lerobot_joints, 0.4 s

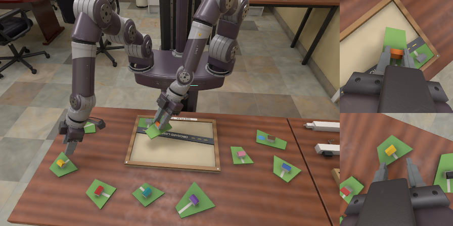R joints 17 45 -9 116 103 -21 -67, 495 -400 86, 26 -44 -86, -85 -52 1, 44. L joints -36 -10 60 101 -59 -9 48, 365 -67 98, 36 -42 -83, -75 -66 1, 28. Torso joints 614. Base. Camera 897 24 725, -69 -6 -73, -8 100 -1
{"right_j1.pos": 16.5, "right_j2.pos": 44.6, "right_j3.pos": -9.2, "right_j4.pos": 115.9, "right_j5.pos": 103.2, "right_j6.pos": -21.0, "right_j7.pos": -66.5, "right_grip.pos": 47, "left_j1.pos": -35.6, "left_j2.pos": -9.9, "left_j3.pos": 60.5, "left_j4.pos": 101.3, "left_j5.pos": -59.2, "left_j6.pos": -9.1, "left_j7.pos": 48.1, "left_grip.pos": 30, "t1.pos": 613.7, "forward.pos": 0.0, "left.pos": 0.0, "turn_left.pos": 0.0}

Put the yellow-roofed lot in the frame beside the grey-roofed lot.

{"right_j1.pos": 13.4, "right_j2.pos": 50.6, "right_j3.pos": -11.3, "right_j4.pos": 106.0, "right_j5.pos": 122.6, "right_j6.pos": -33.5, "right_j7.pos": -68.3, "right_grip.pos": 47, "left_j1.pos": -27.8, "left_j2.pos": -19.1, "left_j3.pos": 68.6, "left_j4.pos": 100.7, "left_j5.pos": -29.4, "left_j6.pos": -4.4, "left_j7.pos": 26.6, "left_grip.pos": 0, "t1.pos": 612.6, "forward.pos": -0.1, "left.pos": 0.1, "turn_left.pos": 0.0}
